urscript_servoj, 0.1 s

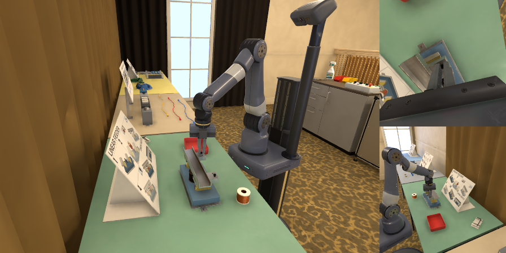R joints -7 20 100 0 60 -55, 432 48 120, 0 0 -100, -89 45 0, 8. Torso joints 491. Base. Camera 900 779 586, -45 -81 -38, -88 48 2
servoj([-0.1298, 0.3567, 1.7407, -0.0033, 1.0425, -0.9683])
rq_move(237)
set_torso([0.491])
set_base([0.000, 0.000, 0.0000])

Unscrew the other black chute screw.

servoj([-0.1316, 0.3546, 1.7417, -0.0027, 1.0428, -1.4553])
rq_move(255)
set_base([0.000, 0.000, 0.0002])
